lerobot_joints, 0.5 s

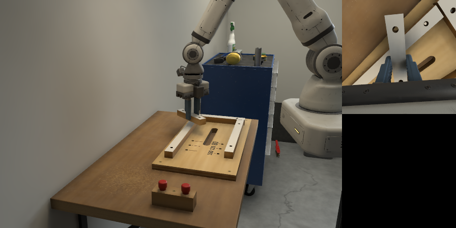R joints 4 30 122 -1 28 51, 498 -32 77, 0 -1 -100, -81 -59 0, 25. Torso joints 592. Base. Camera 520 1109 439, 5 -95 -30, -100 -5 0
{"j1.pos": 4.1, "j2.pos": 29.9, "j3.pos": 122.2, "j4.pos": -0.7, "j5.pos": 28.0, "j6.pos": 50.6, "grip.pos": 22, "t1.pos": 591.5, "forward.pos": 0.0, "left.pos": 0.0, "turn_left.pos": 0.0}

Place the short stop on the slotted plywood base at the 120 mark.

{"j1.pos": -7.3, "j2.pos": 28.0, "j3.pos": 126.4, "j4.pos": -0.8, "j5.pos": 25.7, "j6.pos": 40.7, "grip.pos": 0, "t1.pos": 591.5, "forward.pos": -0.1, "left.pos": 0.0, "turn_left.pos": 0.0}
